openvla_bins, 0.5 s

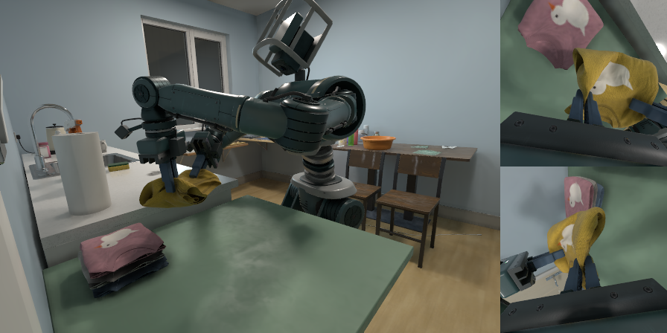R -150 25 665, -21 76 -62, 20 65 73, 7. L -180 45 562, 8 94 34, 28 -34 90, 5. Base. Camera 1182, -5 -97 -23

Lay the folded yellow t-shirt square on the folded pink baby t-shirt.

110 136 112 127 150 134 15 100 136 115 118 149 137 0 128 128 128
